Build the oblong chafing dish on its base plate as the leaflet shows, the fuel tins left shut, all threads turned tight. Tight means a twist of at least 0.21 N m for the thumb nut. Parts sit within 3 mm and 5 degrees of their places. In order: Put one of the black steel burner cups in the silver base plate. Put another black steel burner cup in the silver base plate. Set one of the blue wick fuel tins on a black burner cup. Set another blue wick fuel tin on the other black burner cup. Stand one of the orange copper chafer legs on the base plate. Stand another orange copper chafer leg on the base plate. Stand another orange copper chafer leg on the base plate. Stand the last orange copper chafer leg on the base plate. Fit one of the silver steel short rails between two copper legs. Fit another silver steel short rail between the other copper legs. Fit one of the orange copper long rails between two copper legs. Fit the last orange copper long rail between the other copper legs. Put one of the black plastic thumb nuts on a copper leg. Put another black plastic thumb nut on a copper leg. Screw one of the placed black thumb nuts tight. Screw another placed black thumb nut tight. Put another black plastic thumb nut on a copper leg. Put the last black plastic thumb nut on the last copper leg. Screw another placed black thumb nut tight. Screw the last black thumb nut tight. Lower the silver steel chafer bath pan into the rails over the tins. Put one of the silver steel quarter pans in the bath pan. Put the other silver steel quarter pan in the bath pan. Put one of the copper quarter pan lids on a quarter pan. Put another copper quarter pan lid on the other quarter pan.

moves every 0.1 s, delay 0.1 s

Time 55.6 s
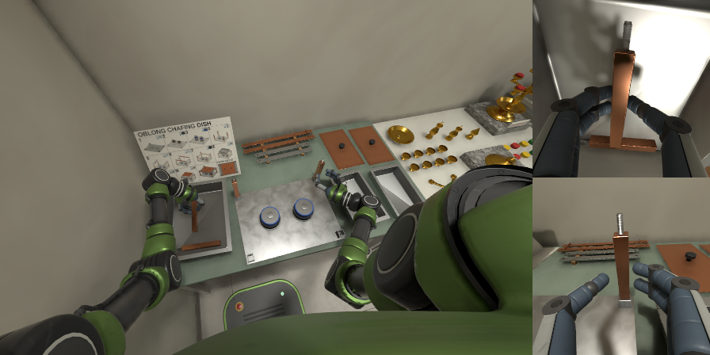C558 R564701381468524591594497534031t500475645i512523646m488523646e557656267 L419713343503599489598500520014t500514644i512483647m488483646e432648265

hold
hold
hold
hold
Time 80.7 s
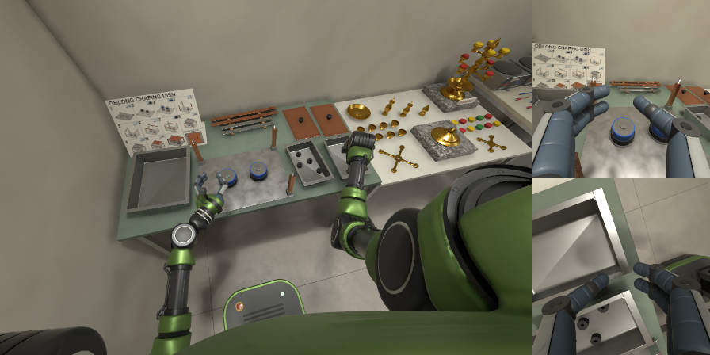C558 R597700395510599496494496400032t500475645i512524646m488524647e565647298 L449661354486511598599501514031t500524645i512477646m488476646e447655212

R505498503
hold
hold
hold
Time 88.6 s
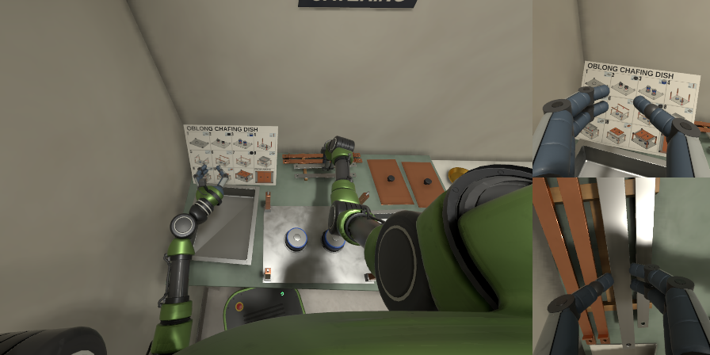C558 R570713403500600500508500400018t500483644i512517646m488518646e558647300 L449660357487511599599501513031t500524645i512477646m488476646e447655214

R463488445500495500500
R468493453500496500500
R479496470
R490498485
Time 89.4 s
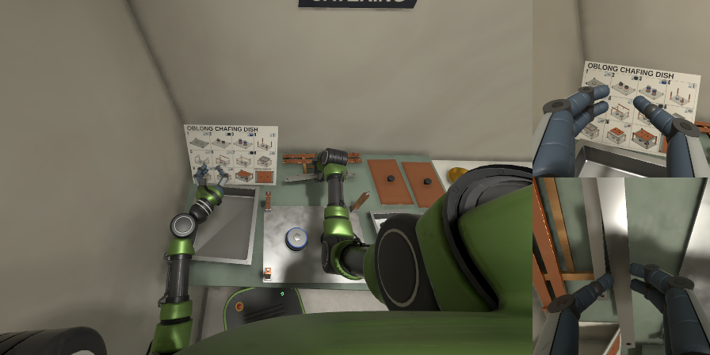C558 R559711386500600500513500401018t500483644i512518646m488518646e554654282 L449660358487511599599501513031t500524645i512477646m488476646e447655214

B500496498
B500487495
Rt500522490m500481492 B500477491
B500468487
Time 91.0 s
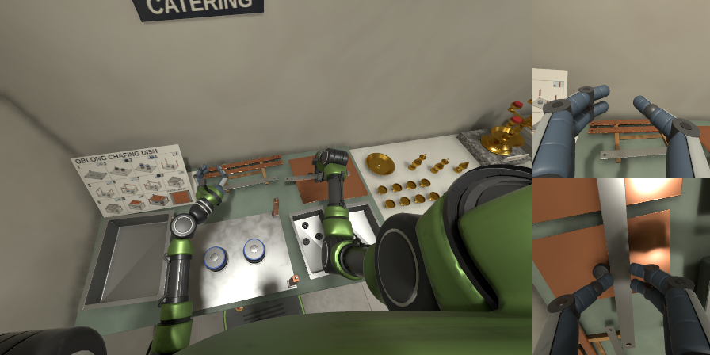C558 R559711386499600500513500401018t500482644i512517646m488518646e553654282 L448660357487511598599501513031t500524645i512477646m488476646e446655213

B500466486
B500475489
B500485493
B500494497
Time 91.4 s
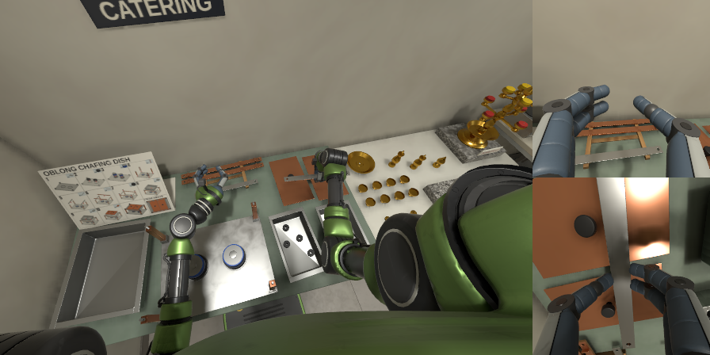C558 R558711386499600500513500401018t500482644i512517646m488518646e553654282 L448660357487511598599501513031t500524645i512477646m488476646e446655214

hold
hold
R500498499
Ri500480492m500480491
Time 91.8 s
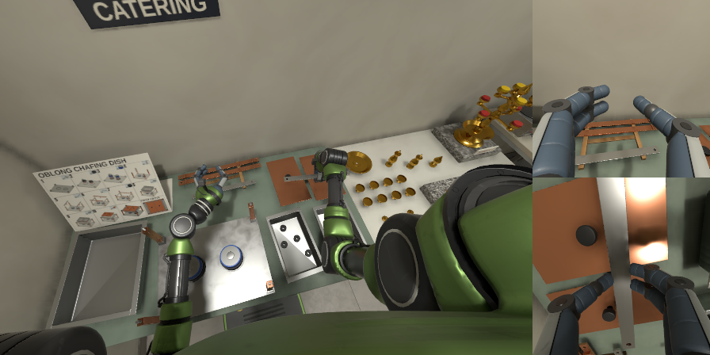C558 R559710386500600500513500401018t500482644i512517646m488518646e555654283 L449660358487511599599500513031t500524645i512477646m488476646e448655214

hold
hold
hold
hold
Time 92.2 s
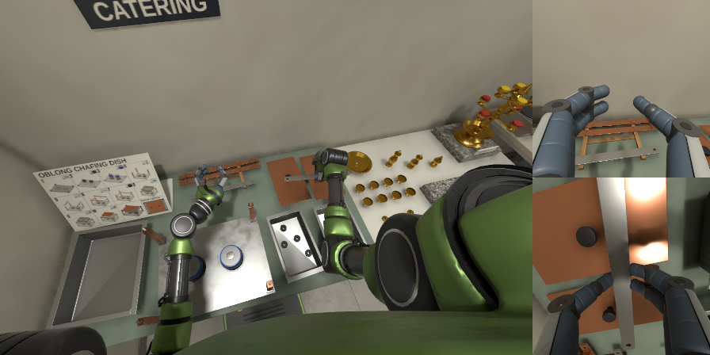C558 R559711386500600500513500401018t500482644i512517646m488517646e554654282 L449660358487511599599501513031t500524645i512477646m488476646e447655214

hold
L499507501503502511500
L499515503507504523500
L499522505510507537500
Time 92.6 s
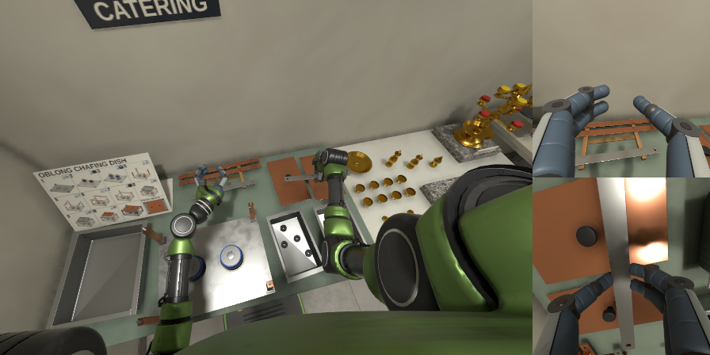C558 R560711387500600500513500401018t500482644i512517646m488517646e554654283 L449661358487509599599506512031t500524645i512477646m488476646e447655215

L498524506513510545500
L497524506514513550500
L497523506514516552500
L497523505514518552500
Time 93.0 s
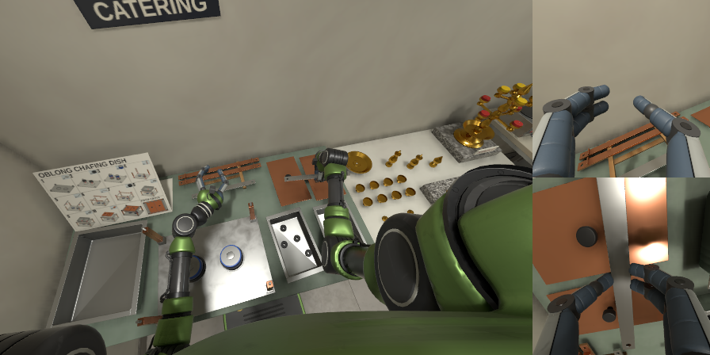C558 R559711386500600500513500401018t500482644i512517646m488517646e554654283 L448668360499492600585552505031t500524645i512477646m488476646e447656219

L497523505514520551500
L496523506513523550500
L496523507513525550500
L496524508513527549500
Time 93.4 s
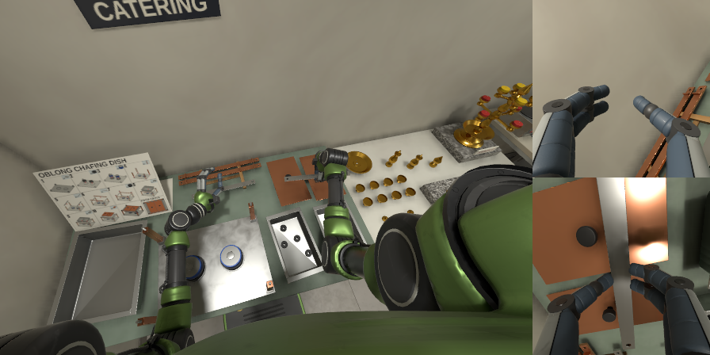C558 R559711386500600500513500401018t500482644i512517646m488517646e554654283 L448677363533486593537593501031t500525645i512477646m488476646e446657228

L496524508513528548500
L496525508512529547500
L496525508512530547500
L497525509512531546500
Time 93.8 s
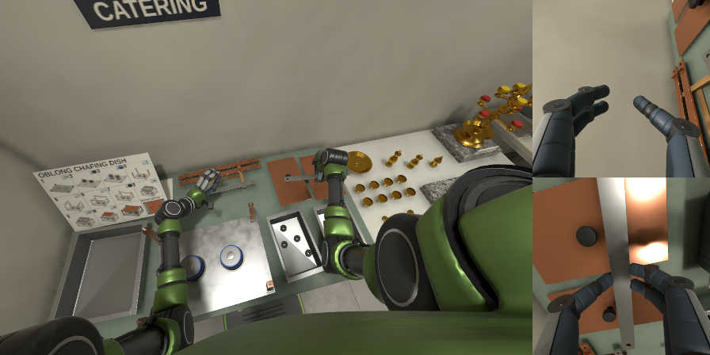C558 R560711386500600500513500401018t500482644i512517646m488517646e554654282 L448685366565501576486598511031t500525645i512477646m488476646e442656240

L497524509512532546500
Rt500521491 L497524510511533546500
L498523509511533546500
L498522509510534546500
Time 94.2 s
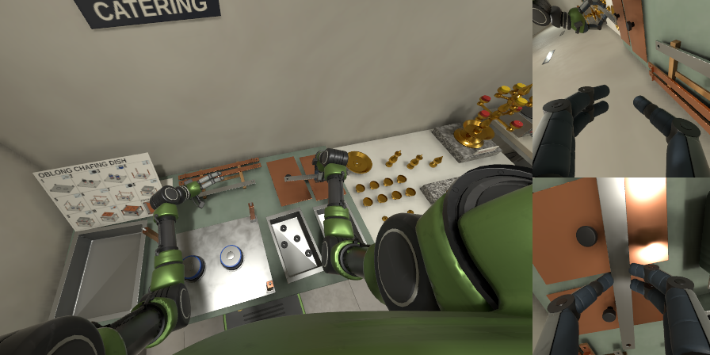C558 R560711386500600500513500401018t500482644i512517646m488517646e554654282 L447694368580532551447577534031t500525645i512477646m488476646e439653252

L499521508509534546500
L500520509508534546500
L501519508507533546500
L501518508505533546500
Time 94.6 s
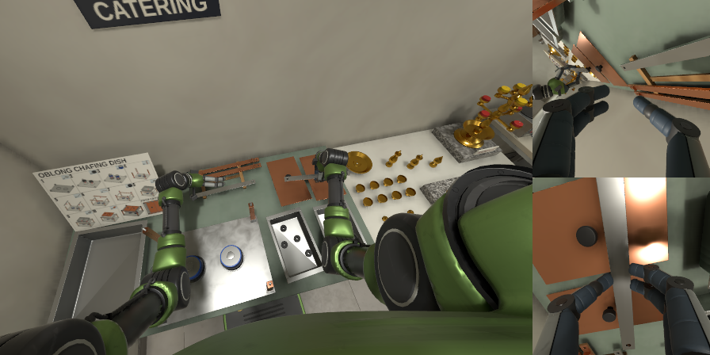C558 R560711386500600500513500401018t500482644i512517646m488517646e554654282 L447702371568568526435542563031t500525645i512477646m488476646e439651261

L501518507504533546500
L502518507501533546500
L503519507500532545500
L502520508498529541500
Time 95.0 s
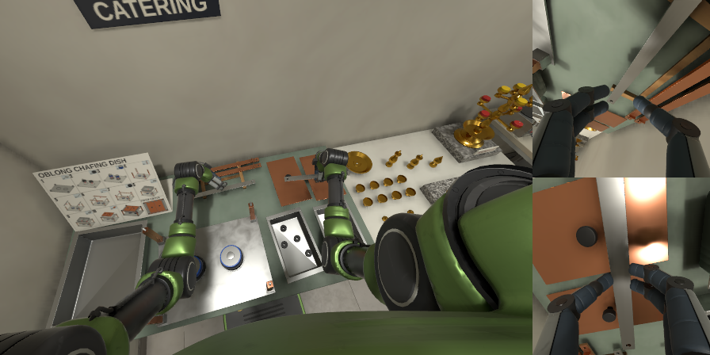C558 R560711386500600500513500401018t500482644i512517646m488517646e554654282 L447709373531595507450510586031t500525645i512477646m488476646e443648267

L502520507497525535500
L501514504498517524500
hold
hold
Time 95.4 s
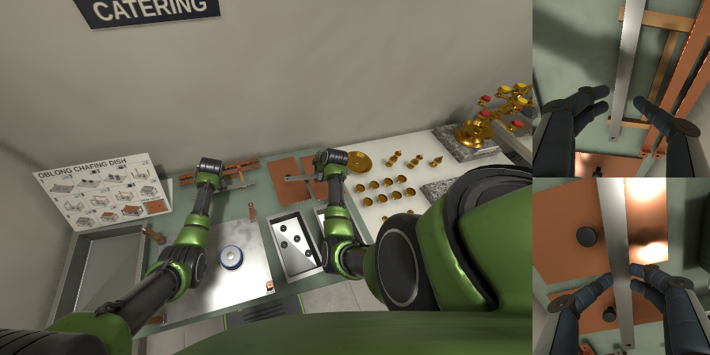C558 R559711386500600500513500401018t500482644i512517646m488517646e554654282 L446715375501600500469500595031t500525645i512477646m488476646e447646272

hold
L499500499500500500500
hold
hold
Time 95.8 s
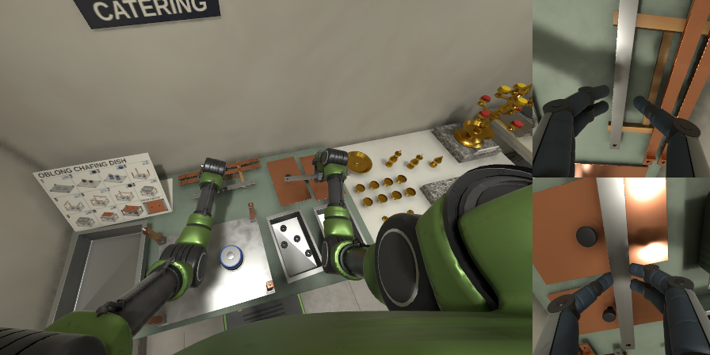C558 R560711386500600500513500401018t500482644i512517646m488517646e554654282 L446715375500600500470500595031t500525645i512477646m488476646e448646272

hold
L500510498
L500521498
L500527498
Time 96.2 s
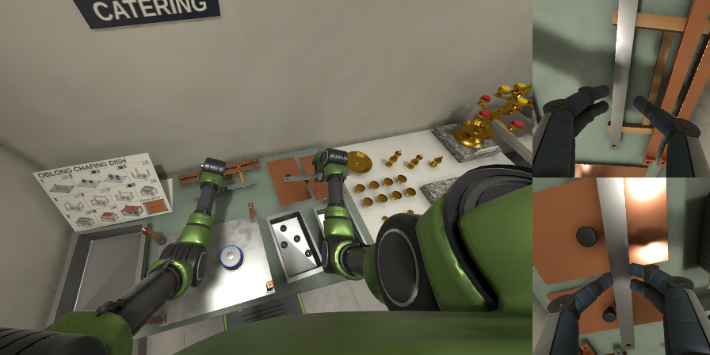C558 R559711386500600500513500401018t500482644i512517646m488517646e554654282 L446718375500600500469500595031t500525645i512477646m488476646e448645273

L500525499
L500519499
L500514498
Rm500480490 L499508498
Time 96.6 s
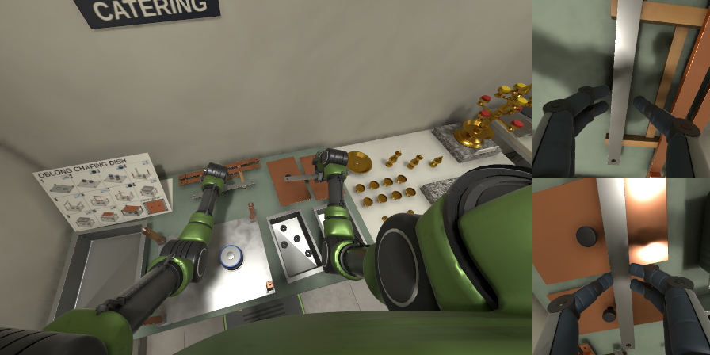C558 R559711386500600500513500401018t500482644i512517646m488517646e554654282 L447725375500600500470500595031t500525645i512477646m488476646e448644275

hold
hold
hold
L500499499
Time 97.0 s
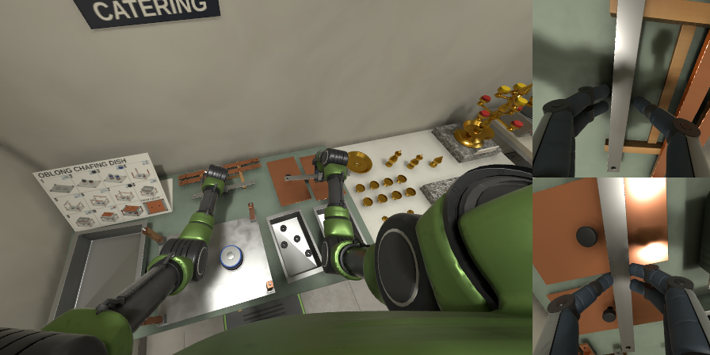C558 R559711386500600500513500401018t500482645i512517646m488517645e554654282 L446726375500600500470500595031t500525645i512477646m488476646e448644275

hold
Lt500492500i500505500m500507500
Lt500491500m500510500
Lt500496500m500505500
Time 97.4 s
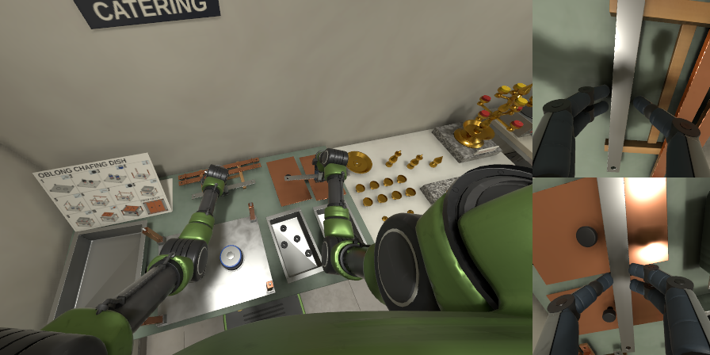C558 R559711386500600500513500401018t500482645i512517646m488517645e554654282 L447726375500600500470500595022t500519645i512480646m488480646e448644275

Li500505500m500499500
Lt500495498i500504499m500504499
Lt500484494i500510496m500512496
Lt500475489i500517493m500519493
Lt500474487i500519492m500520492
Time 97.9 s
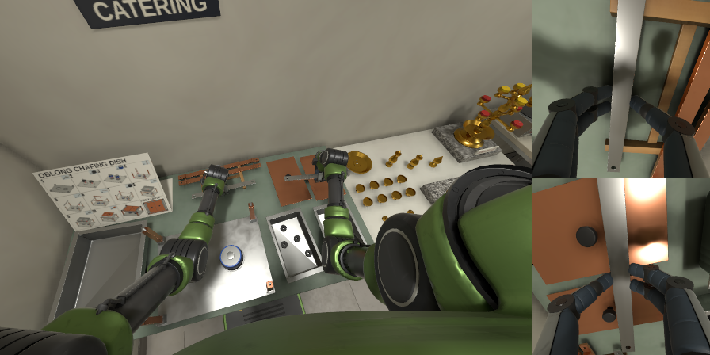C558 R559711386500600500513500401018t500482645i512517646m488517645e554654282 L447727375500600500470500595019t500518645i512482646m488482646e448644275

L499490499m500521492
L499474498t500476488
L499467499i500520492
L500472498m500521491
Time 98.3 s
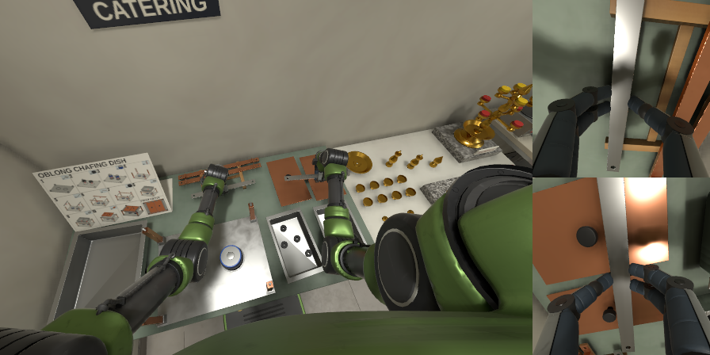C558 R560711386500600500513500401018t500482645i512517646m488517645e554654282 L447723375500600500469500595018t500516644i512481646m488481646e448645273

hold
hold
L499497499
hold
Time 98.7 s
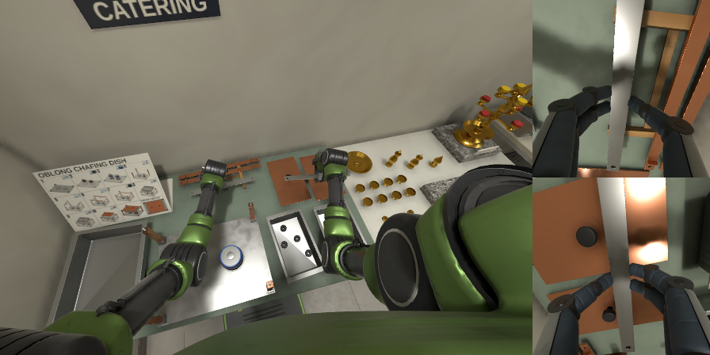C558 R560711386500600500513500401018t500482645i512517646m488517645e554654282 L447718375500600500470500595018t500516644i512481646m488481646e448646272

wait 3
L499498499
hold
hold
R489492486500495500500 L491492484500495500500
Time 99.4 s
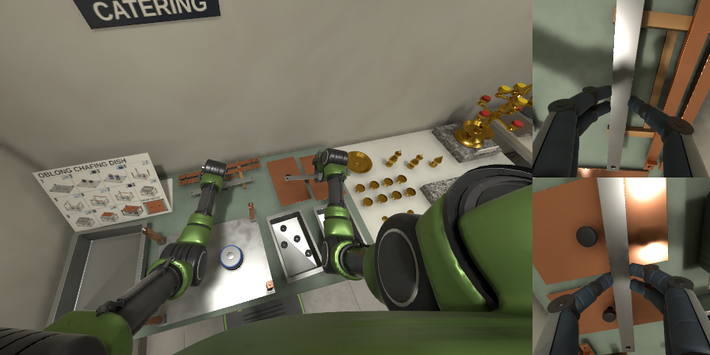C558 R559711386500600500513500401018t500482645i512517646m488517645e554654282 L446718375500600500469500595018t500516644i512481646m488481646e448645272

R478485473500489500500 L482485468500489500500
R466477458500479500500 L473477451499480500500
R458470449500471500500 L467470442499473500500
R454466445500465499500 L465465439499468499500
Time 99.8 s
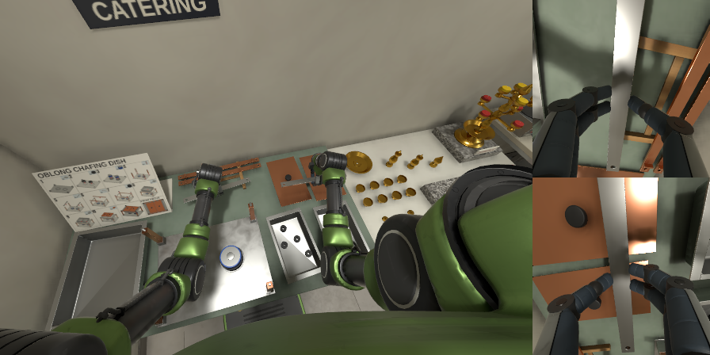C558 R549704373500600500536500407018t500482645i512517646m488517645e553656272 L438711360500600500449500586018t500516644i512481646m488481646e446651260

R454463446499463499500 L464462440500467499500t500477489m500522491
R454461447499463500500 L463460442499469500500
R454459447499465500500 L464458443499471500500
R454459446499466500500 L464457444499474500500
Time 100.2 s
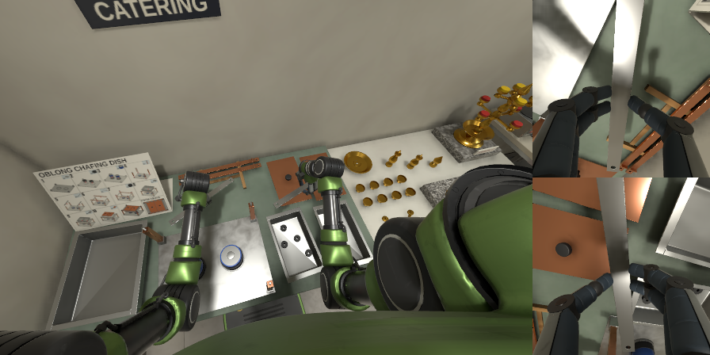C558 R537693358501600500566499425018t500482645i512517646m488517645e552657261 L429700344501600500426501567018t500516644i512481646m488481646e445655246

R454459446499468500500 L464456443499475500500
R455461445499468500500 L464457441499476500500
R455463444499468500500 L464460439499475500500
R455468443499467500500 L465464436499473499500
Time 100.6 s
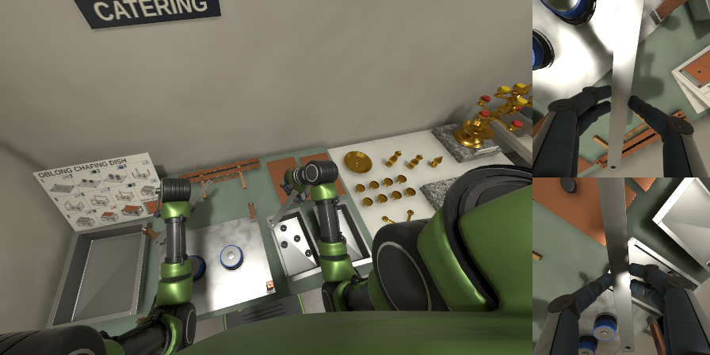C558 R522681341502600500588498453018t500482645i512517646m488517645e553656253 L417686325502600500410501544018t500516644i512481646m488481646e445656236

R455473443499466500500 L466468433499470499500
R456481443499465500500 L468474430499467499500
R458487443499464500500 L470479428499465499500
R460495444499465500500 L472486426499465500500
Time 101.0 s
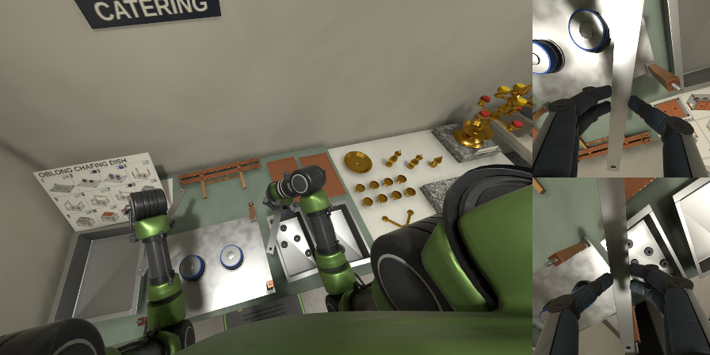C558 R507674320503600501600497495018t500482645i512517646m488517645e557656250 L406677300503600502400503506018t500516644i512481646m488481646e447656226

R461501445499467500500 L474491425499467500500
R465505450500473500500 L477496429499472500500
R470507456500480500500 L481499437499479500500
R480506470499488500500 L488500456499487500500
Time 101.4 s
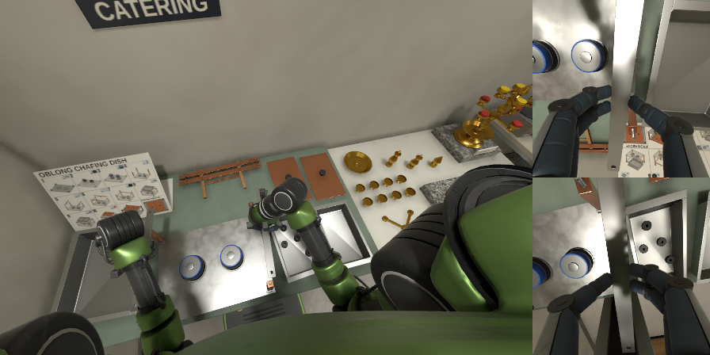C558 R496675305503600502597496524018t500482645i512517646m488517645e562655248 L399676279503600502403504476018t500516644i512481646m488482646e454655215

L494500476
hold
hold
R500499499t500521491i500480491m500481492
